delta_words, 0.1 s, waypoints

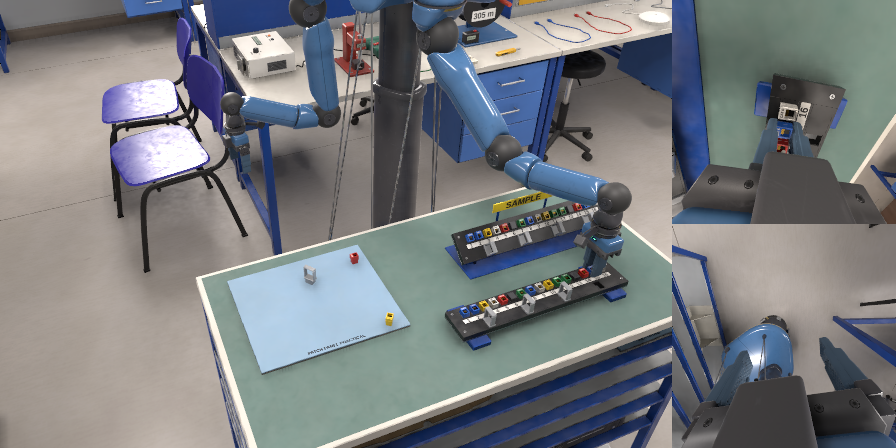R -361 1155 1808, 0 100 0, -52 0 85, 94. L 634 1099 1179, 0 100 0, 38 0 -93, 20. Base. Camera 1148, -2 62 78, 100 3 0

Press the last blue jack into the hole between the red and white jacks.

R left 1 tipaway 0 L up 3 tipnear 1 close 20 B500500500
